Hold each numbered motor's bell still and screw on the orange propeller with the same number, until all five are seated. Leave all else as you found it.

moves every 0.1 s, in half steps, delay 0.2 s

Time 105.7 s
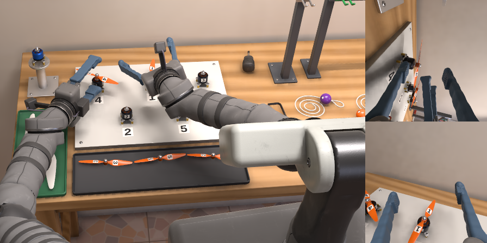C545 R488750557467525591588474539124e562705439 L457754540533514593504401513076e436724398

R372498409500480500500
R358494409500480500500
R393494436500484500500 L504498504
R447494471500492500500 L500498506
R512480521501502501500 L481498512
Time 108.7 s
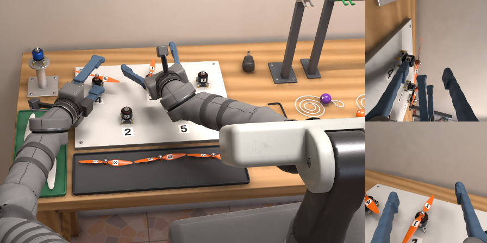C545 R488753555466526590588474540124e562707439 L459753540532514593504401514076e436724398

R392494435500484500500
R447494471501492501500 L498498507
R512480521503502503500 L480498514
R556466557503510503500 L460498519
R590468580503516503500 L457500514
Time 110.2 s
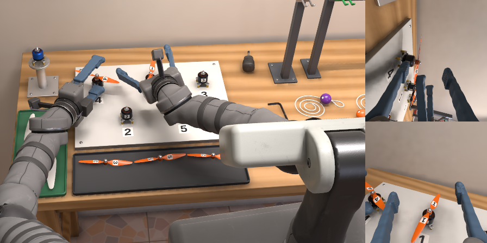C545 R481753550463526589586473543124e561706438 L459753540533515593505401514075e436723398

R447492471 L500498506
R512480521501502501500 L481498512
R557466559504508504500 L463498519
R591468579503514503500 L462500512
R608484582501516501500 L479502501
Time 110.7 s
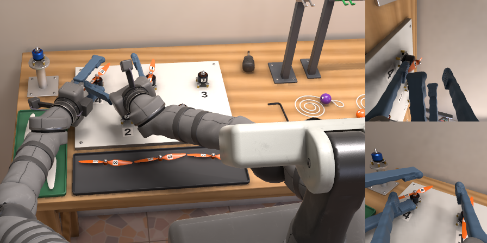C545 R466752541457526587583473549124e553706433 L458754540533515593505401514075e436723399

R608504571500516500500 L509502489
R594516554499514499500 L533502482
R563516533 L533500485
L523500492
hold
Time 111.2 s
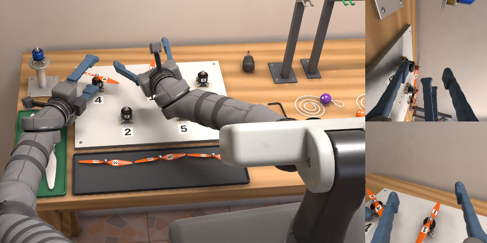C545 R486749556466524591588474540124e561705438 L455754541533514593504401513076e436723399

R504500501500502500500
hold
R500500500
L499500499
hold
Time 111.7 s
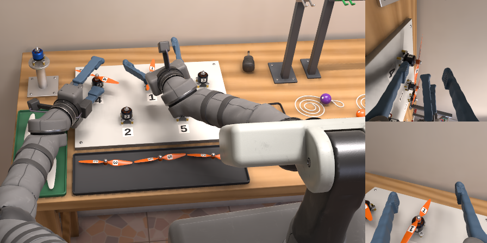C545 R490750558468525591588473538124e562705439 L458754539533514593504401513076e436724398

hold
L489500506
R501502499 L480498511
R499516493497500500500 L487494518
R493528484496498499500 L503492523
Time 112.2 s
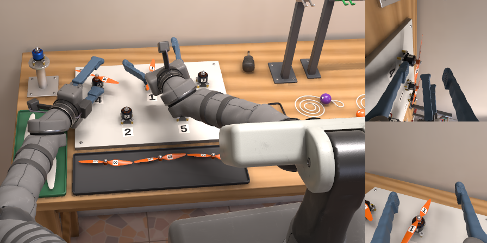C545 R490750558468525591589473538124e562705439 L458754539533514593504401513076e435724398

R469524471497494500500 L512492521
R448508464500492500500 L517490523
R445500467500492500500 L521490524503500500500
R454498473500492500500 L525488523
R462500475500494500500 L528488523
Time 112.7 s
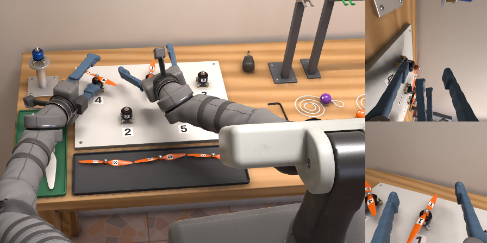C545 R486753554466526590587474541124e561707438 L455753542533516593505401515076e436722400

R464502477500494500500 L531488523
R469502480 L535488522
R478502483500496500500 L541488522
L545490520
L546490522
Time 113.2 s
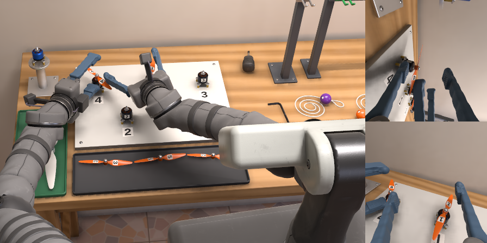C545 R477753548462526589586473544123e558707436 L455753542531518593506402517076e435720401

hold
hold
hold
hold
hold
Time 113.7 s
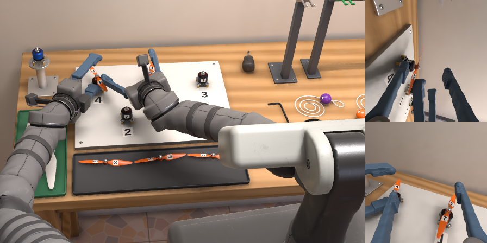C545 R476753547462526589585473545123e559707436 L456754542530519593508402518075e435720400

R490504496 L544486522
R485504490499496501500 L545484523
R483504491
R487504493 L546484522
hold
hold
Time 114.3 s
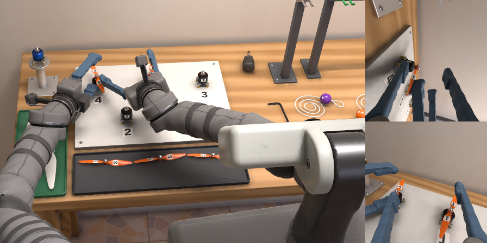C545 R475753546461526588585473545122e559707436 L456753542529519594508402518076e434720400

hold
R494504497
R493504496 L549484522
R486504494 L552482522
R483504491499496501500
hold
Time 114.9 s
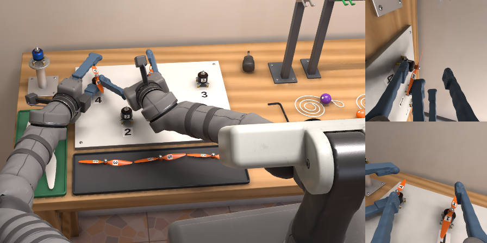C545 R475753546461526588585473545122e558707436 L456753542529519594509402518077e434720400

hold
hold
hold
hold
hold
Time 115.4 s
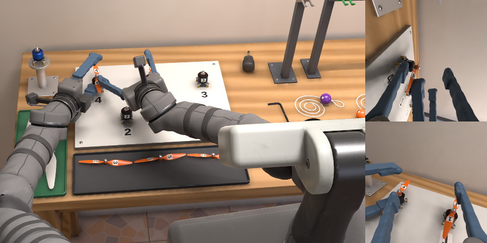C545 R474753546460526588585473546122e557707435 L456753542529520594509402518077e434719400

R503486492e539486529 L528488512
R516468487 L504496499
R527456476 L492496477
R537458469 L478496454
R527470473 L468496436
R516482482499500499500 L468496427
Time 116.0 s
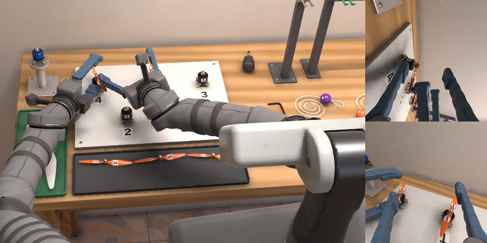C545 R476749544460526588585473546124e567704441 L457753541532517593507401516076e435721399

L480484442
L486472457
R501498501 L493474476
hold
R499500501
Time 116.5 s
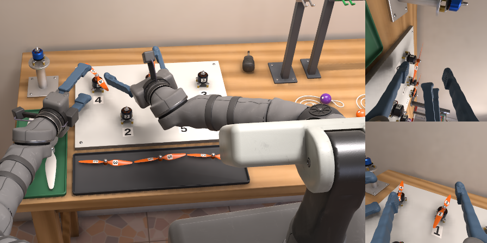C545 R479745540460527588584473547124e576703446 L451750529532514594505401513076e423723386

hold
hold
L500500500
R497502489490500510460 L500498497501500507540
R496506470470504524460 L500494492507498521540
R495510452449508539460 L500490486509498535540
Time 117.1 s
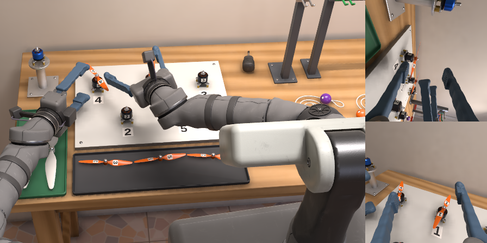C545 R479745541460527588584474547124e576703446 L451749528533514593505401513076e423723385

R494512436433512549500 L500490480514498545540
R491514425423516556460 L502490479513498554540
R491514419416522560460 L500490477513496560535
R487514415409528561460 L500488477513496562500
R488516414406532561460 L500488475512496567500
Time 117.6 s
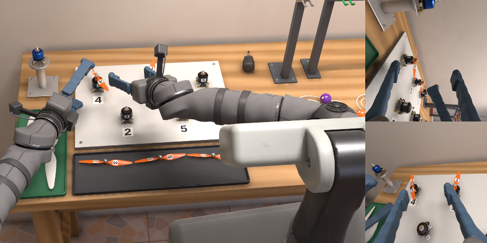C545 R478747530455547576589519541073e583703448 L451748524527515595532406506120e420722382

R484518412403536558479 L500488475510498568500
R481522415400540555500 L500490475508498571500
R478522418400544552500 L499492473506498572500
R474526419399548548500 L499492473505496574500
R476526420402550543500 L499490473502498574500
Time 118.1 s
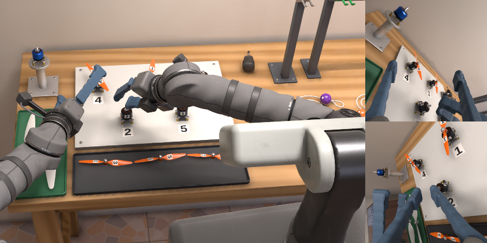C545 R475752511444569546571568482019e587708447 L451745519516518597576435500124e412709381

R474528422405550537500e487522487 L497490475499498574500
R477528425408550531500 L497490475495498572500
R475528426412548527500 L499492473493498571500
R475526429418546522500 L499492473492498566500
R475528432423542516500 L499492476492500564500
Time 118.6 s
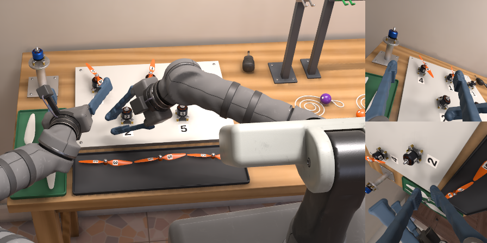C545 R469757495436575518534549420019e585713444 L451743513503523597598482501124e408696384

R477528436431540512500 L500492477492500558500
R479532445436536509500 L500492480491500554500
R484528457452528508500 L500494483491500539500
R490518476470516504500 L500496492495500524500
L500498497497500511500
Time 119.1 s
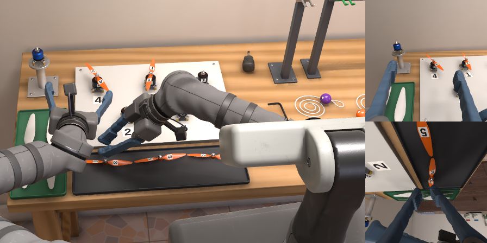C545 R465763483432573501508509401019e583718441 L451741509493527596598520501124e408690386

hold
hold
hold
R499516501
R499530501
R499536501500502500500
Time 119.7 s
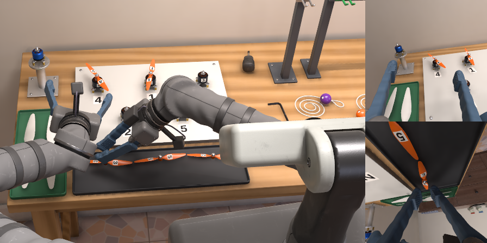C545 R464764481431572498503500400019e582719440 L451741508491529595596527501124e408688387

R500530500
R500520500
hold
hold
hold
